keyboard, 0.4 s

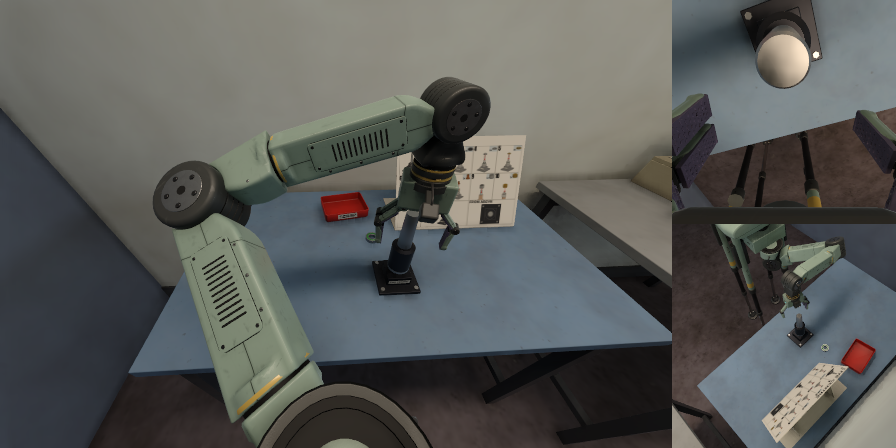R 152 329 323, 0 100 0, 97 0 -25, 113. Base. Camera 1328, 0 66 75, 100 0 0

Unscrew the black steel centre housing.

> d11 r26 w41 e32 x52
